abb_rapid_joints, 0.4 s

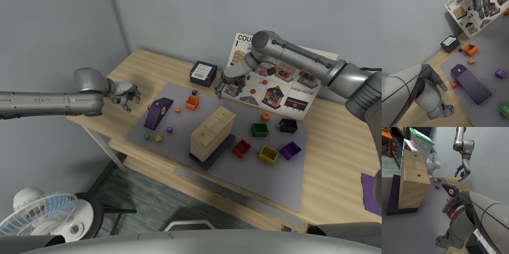R joints 58 48 -56 84 104 -68 -57, 666 -184 139, -2 0 -100, -6 100 0, 60, tips 12 13 134, 25 89 135, 7 89 136, -11 43 71. L joints 62 65 -90 109 38 -33 55, 646 228 108, 0 0 -100, -86 51 0, 23, tips 14 -22 134, 17 -75 135, 7 -47 80, -11 -43 71. Torso joints 800. Base. Head -2 55. Camera 128 -3 687, 56 -2 -83, -3 -100 0
T_ROB_R: MoveAbsJ [57.9,47.9,-55.8,83.5,104.2,-68.1,-56.6], vmax, fine, tool0;
T_ROB_R: g_MoveTo 59.9;
T_ROB_R: Set_thumb [12.4,12.7,134.1];
T_ROB_R: Set_index [25.4,88.7,135.4];
T_ROB_R: Set_middle [7.1,88.8,135.6];
T_ROB_R: Set_ring [-11.2,43.3,70.9];
T_ROB_L: MoveAbsJ [61.6,64.6,-90.0,108.8,38.4,-33.2,55.4], vmax, fine, tool0;
T_ROB_L: g_MoveTo 23.3;
T_ROB_L: Set_thumb [13.8,-21.5,134.1];
T_ROB_L: Set_index [16.5,-74.7,135.3];
T_ROB_L: Set_middle [6.9,-47.3,79.9];
T_ROB_L: Set_ring [-10.7,-43.1,70.9];
Set_torso [799.9];
Set_base [0.0,0.0,0.0];
Set_head [-2.0,55.5];

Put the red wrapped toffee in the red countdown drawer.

T_ROB_R: MoveAbsJ [57.3,48.9,-55.4,84.2,103.1,-66.4,-55.9], vmax, fine, tool0;
T_ROB_R: g_MoveTo 59.7;
T_ROB_R: Set_index [26.2,88.5,135.6];
T_ROB_R: Set_middle [7.1,88.6,135.6];
T_ROB_R: Set_ring [-11.2,43.2,71.0];
T_ROB_L: MoveAbsJ [62.4,58.6,-90.0,103.2,37.6,-35.4,58.7], vmax, fine, tool0;
T_ROB_L: g_MoveTo 19.1;
T_ROB_L: Set_thumb [14.1,-25.3,134.1];
T_ROB_L: Set_index [16.4,-76.1,135.2];
T_ROB_L: Set_middle [6.9,-47.3,80.7];
T_ROB_L: Set_ring [-10.7,-43.0,71.0];
Set_torso [800.9];
Set_base [0.0,-0.1,0.0];
